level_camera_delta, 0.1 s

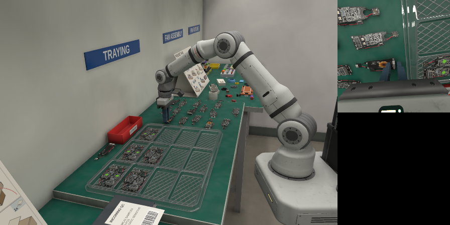R -30 508 1250, 0 100 0, -37 0 -93, 18. Base. Camera 1410, -1 35 94, 100 3 0

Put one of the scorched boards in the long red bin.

R499506499 B500500500
